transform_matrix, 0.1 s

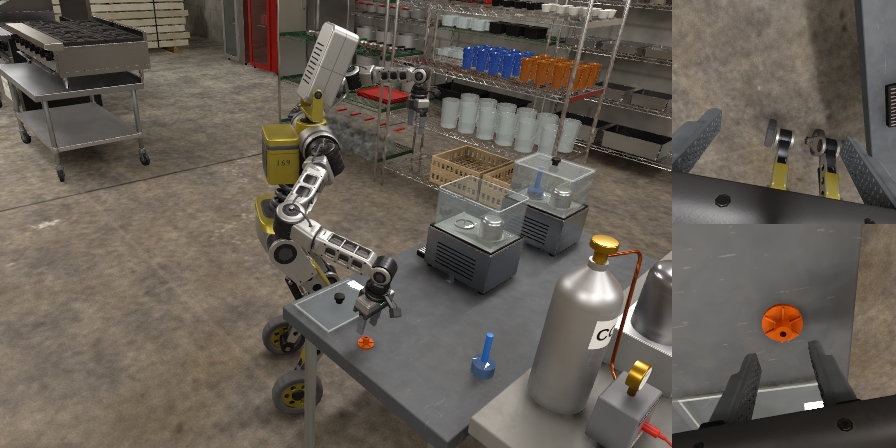R 90 -604 68, -10 17 -98, -85 -53 0, 45. L 513 206 380, 0 0 -100, 0 -100 0, 110. Base. Camera -296 -1702 998, 22 86 -47, 97 -23 4
right matrix: 0.522 -0.847 -0.100 0.090 -0.830 -0.532 0.167 -0.604 -0.194 -0.004 -0.981 0.068; gripper: 0.045
left matrix: 1.000 0.002 -0.001 0.513 0.002 -1.000 0.000 0.206 -0.001 0.000 -1.000 0.380; gripper: 0.110
base: 0.000 0.000 0.000

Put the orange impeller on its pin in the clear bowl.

right matrix: 0.522 -0.847 -0.100 0.090 -0.831 -0.531 0.166 -0.605 -0.194 -0.004 -0.981 0.065; gripper: 0.050
left matrix: 1.000 0.002 0.000 0.513 0.002 -1.000 0.000 0.206 0.000 0.000 -1.000 0.380
